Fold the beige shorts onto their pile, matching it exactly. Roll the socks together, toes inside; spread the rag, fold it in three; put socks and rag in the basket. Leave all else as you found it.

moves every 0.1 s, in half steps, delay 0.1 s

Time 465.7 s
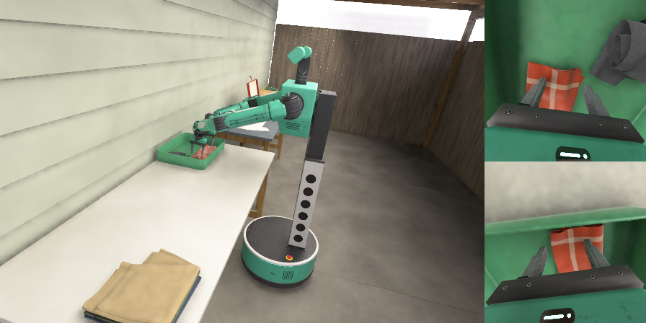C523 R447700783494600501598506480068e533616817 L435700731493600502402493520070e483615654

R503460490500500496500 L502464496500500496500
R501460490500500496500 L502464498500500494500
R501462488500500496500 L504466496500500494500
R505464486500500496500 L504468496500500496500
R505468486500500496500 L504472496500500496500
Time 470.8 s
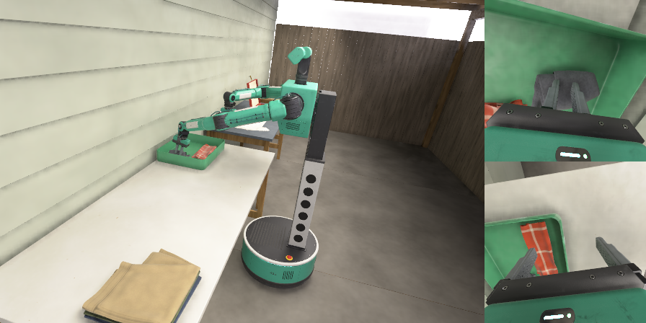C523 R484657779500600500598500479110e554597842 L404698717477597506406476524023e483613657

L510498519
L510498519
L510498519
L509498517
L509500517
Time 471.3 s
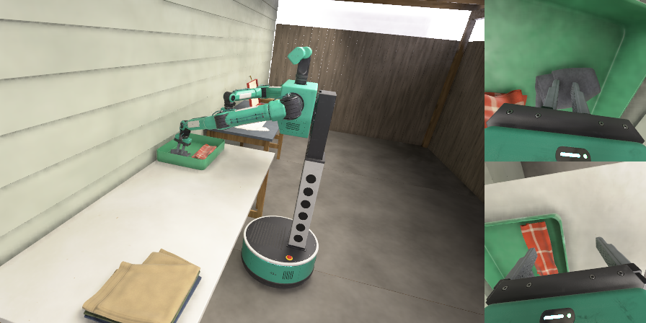C523 R484657779500600500598500479110e554597842 L405699723477597506406476524023e485614663

L509500515
L509500513
L509500513
L507500511
L507498509
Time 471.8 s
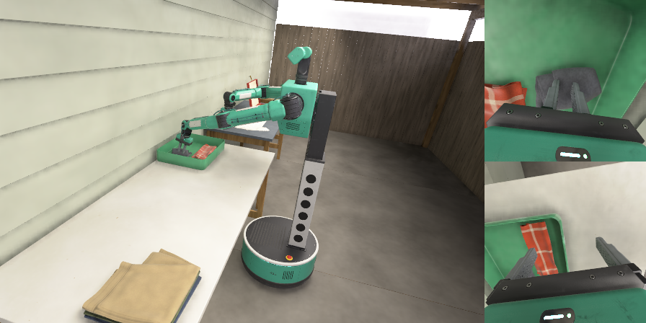C523 R484657779500600500598500479110e554597842 L406700728477597506406476524023e487615668

L507498509
L506498505
L506498503
L506498502
hold
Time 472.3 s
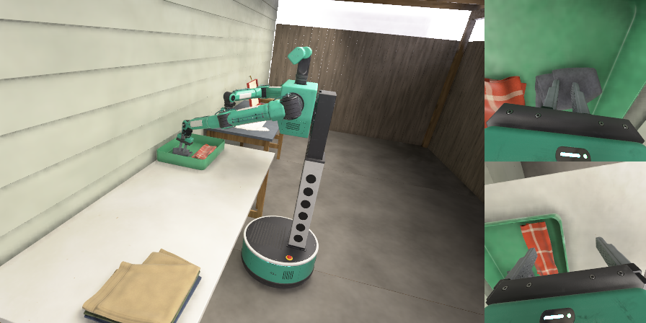C523 R484657779500600500598500479110e554597842 L407700731477597506406476524023e489615672

L506496496
hold
hold
hold
hold
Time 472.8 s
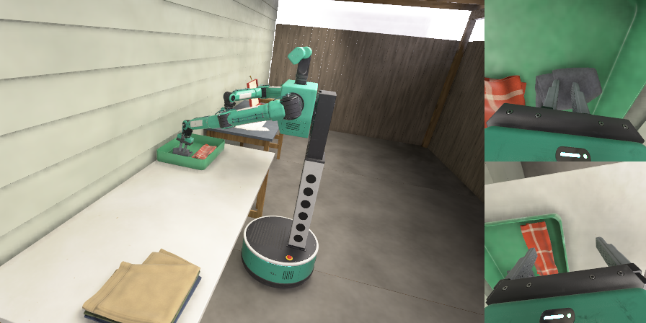C523 R484657779500600500598500479110e554597842 L407700731477597506406476524023e488615672

L506496496
L507494493
hold
L506496496
hold
hold
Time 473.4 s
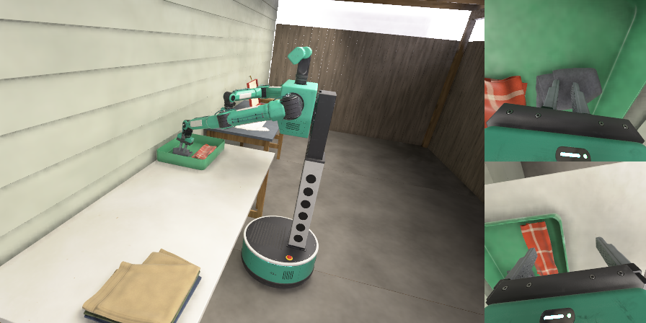C523 R484657779500600500598500479110e554597842 L407700730477597506406476524023e488615670

L506486498
L506474496
L505462494
L505458494
L510452495
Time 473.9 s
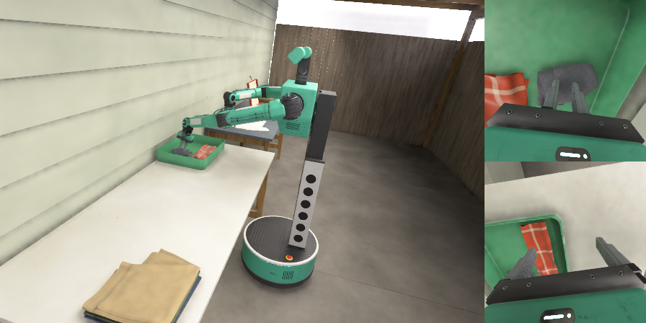C523 R484657779500600500598500479110e554597842 L408694730477597506406476524023e485612664

L512446495500502498518e484470479
L517444491500502494500e484468479
L521444490499500492535e486470479
L529446488497500492500
L533446485498500494518
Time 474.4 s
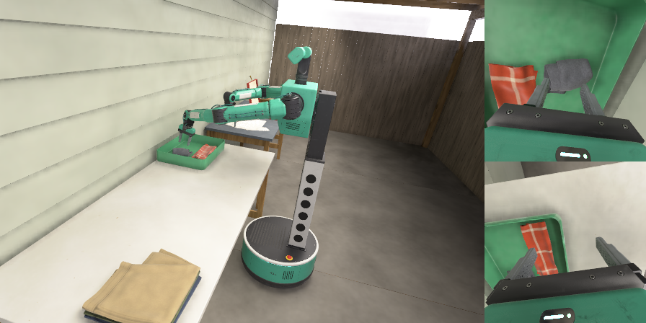C523 R484657779500600500598500479110e554597842 L412680729481598505405480525058e480604655

L539448483497500492500
L541450481499500492518
L544454478499500490500
L544456478497500490516
L548460478497500490500
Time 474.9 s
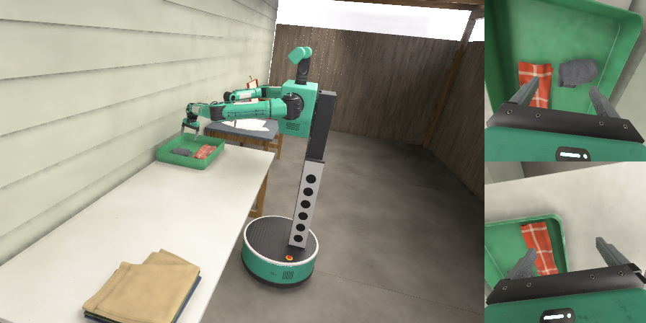C523 R484657779500600500598500479110e554597842 L422668724487599503404487525110e477597644

L548462478497500490500e496480472
L546464476497500490500e498480470
L546466476497500492500e498484472
L544472478499500492500e500492472
L540472479499500492500e498488478
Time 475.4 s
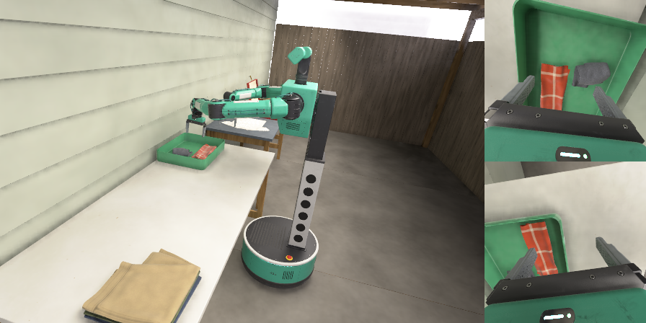C523 R484657779500600500598500479110e554597842 L434659719494600501404494526110e476593634

L535478483497500492500
L533480483498500494500
L527484488500500496500
L521486488500500496500
hold
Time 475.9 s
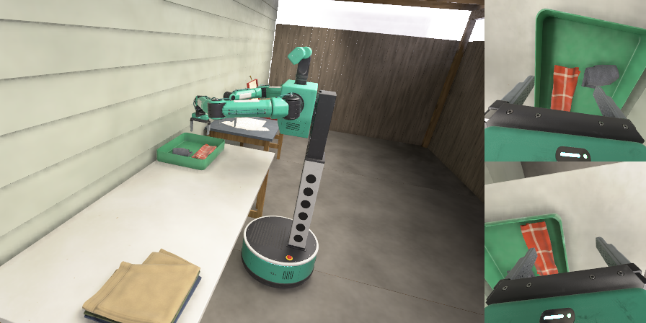C523 R484657779500600500598500479110e554597842 L442654715499600500403499526110e476590629

L506496496
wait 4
L500498500
L500500502
hold
hold
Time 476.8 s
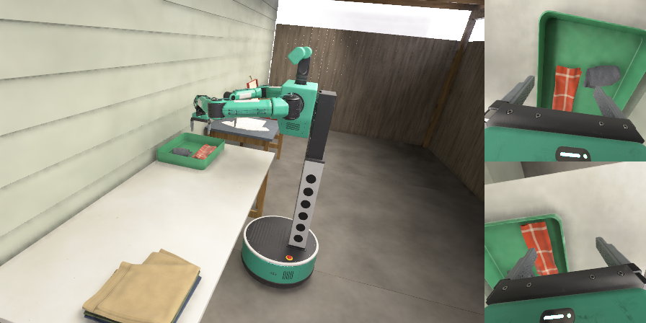C523 R484657779500600500598500479110e554597842 L442654715500600500403500526110e476590629

hold
hold
hold
hold
hold
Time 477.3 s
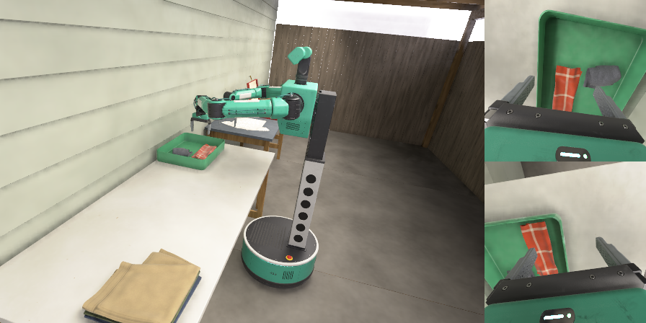C523 R484657779500600500598500479110e554597842 L442654715500600500403500526110e476590629

hold
hold
hold
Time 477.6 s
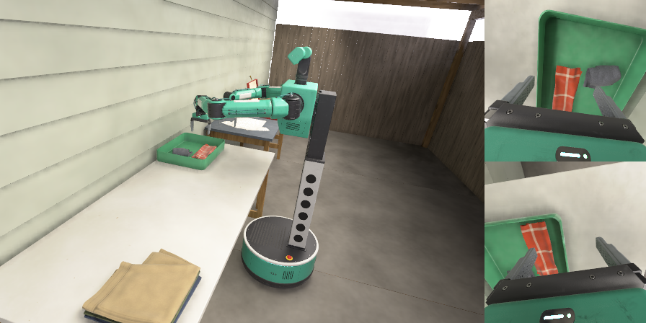C523 R484657779500600500598500479110e554597842 L442654715500600500403500526110e476590629

hold
hold
hold
hold
hold
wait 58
done
